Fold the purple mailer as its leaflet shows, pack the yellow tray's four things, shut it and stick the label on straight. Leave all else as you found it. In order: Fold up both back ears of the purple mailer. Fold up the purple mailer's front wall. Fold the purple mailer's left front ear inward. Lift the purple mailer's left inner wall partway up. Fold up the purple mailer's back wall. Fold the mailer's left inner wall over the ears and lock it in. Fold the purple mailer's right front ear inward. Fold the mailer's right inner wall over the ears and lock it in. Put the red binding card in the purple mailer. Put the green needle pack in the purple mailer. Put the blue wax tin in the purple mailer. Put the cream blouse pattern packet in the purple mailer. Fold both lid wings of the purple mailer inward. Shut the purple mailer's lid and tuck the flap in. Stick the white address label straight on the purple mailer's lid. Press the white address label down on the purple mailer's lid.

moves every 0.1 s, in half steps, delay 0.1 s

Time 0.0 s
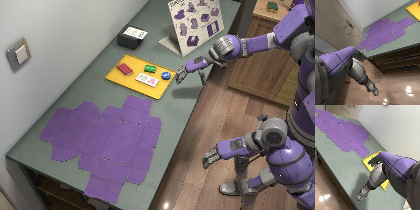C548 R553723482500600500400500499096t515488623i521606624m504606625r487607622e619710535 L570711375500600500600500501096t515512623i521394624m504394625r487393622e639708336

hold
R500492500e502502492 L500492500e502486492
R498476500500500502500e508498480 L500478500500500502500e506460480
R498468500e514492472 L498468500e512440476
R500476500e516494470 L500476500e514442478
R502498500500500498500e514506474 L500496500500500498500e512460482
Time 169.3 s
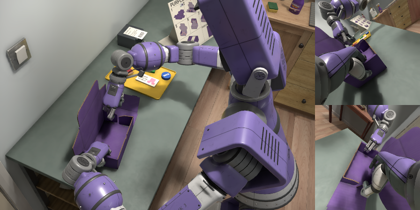C548 R473725434502600507465508407030t516516607i516578607m506543574r490540566e542684485 L465741387504598521471521407003t517461623i524442625m507443624r490456555e506695305

R500500511496500501500
R506490547489504504500
R515480586479508508500
R516476603474510510500e570492551
R515474599472512510500
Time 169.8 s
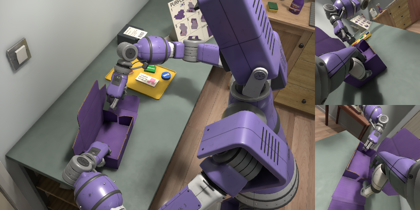C548 R476721448497600494461494408030t516516607i516578607m506543574r490540566e553684493 L465741387503598521471521407003t517461623i524442625m507443624r490456555e506695305

R512466590474518512500
R510460579478520510500
R504470552486514507500
R500492517
hold
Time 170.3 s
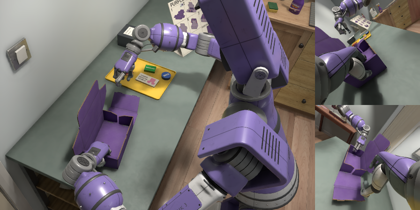C548 R478713463487597479451476416030t516516607i516578607m506543574r490540566e564682499 L465741387503598521471521407003t517461623i524442625m507443624r490456555e506695305

hold
hold
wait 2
R496504501
hold
hold
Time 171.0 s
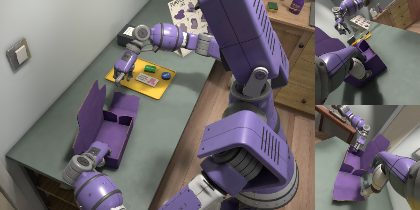C548 R478714463488597479451476416030t516516607i516578607m506543574r490540566e565682499 L465741387504598521471521407003t517461623i524442625m507443624r490456555e506695305

hold
R502544512498492501500t500501500i500499500
R507588525496486501500t500506499i501494499m500500498r500500499
R508608533496482500500t500502500i500498500m499500500r500500501
R507602530496482501500t501507499i501494499m500500498r500500498
R502594506492484503500t500499500i500501501m500500501r500500501
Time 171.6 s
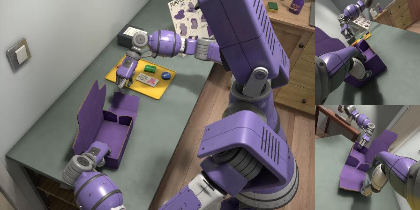C548 R479728468489596476459474413025t516520606i516574607m506544573r490540566e564687496 L465741387503598521471521407003t517461623i524442625m507443624r490456555e506695305

R497574480491488503500
R491530463500494500500r500500501e487510488
R488496445511498496500
R483472432519498493500
R482464423522498490500t500501500i499503500
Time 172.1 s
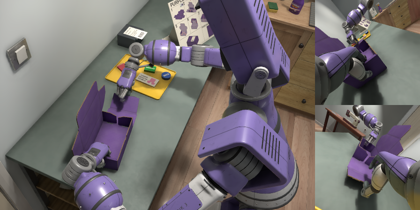C548 R479738464491597477466476409029t515516607i516575608m506543574r490540566e559690493 L465741386504598520471520406004t517463623i524444625m507445623r490456555e506695305

R482466421522500490500
R481460426521500492500
R480456428519500493500t501499500 L505530502
R481464426519500493500
R482480428517502494500
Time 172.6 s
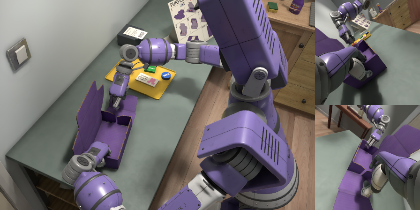C548 R475727444499600497466497406030t516516607i516578608m506543574r490540566e549685489 L465741387504598521471521407004t518462623i524443625m507444623r490456555e506695305

R483494436515502494500
R490500461509500497500
hold
R498502501
hold
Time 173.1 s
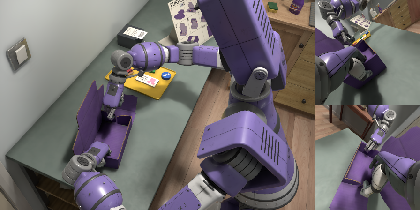C548 R473725434502600507466507406030t516516607i516578608m506544574r490540566e543684485 L465741387504598521471521407003t518462623i524443625m507444623r490456555e506695305

hold
R506490545489504504500e530492529
R514478591479508508500
R517472611474512510500
R515476599472514510500
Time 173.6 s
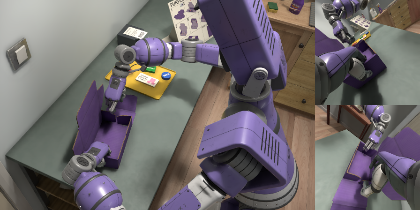C548 R474723443499600499463499407030t516516607i516578608m506544574r490540566e549683491 L465741387504598521471521407003t518462623i524443625m507444623r490456555e506695305

R511466588474518512500
R511458581476520511500
R506472551486512507500
hold
R496500500
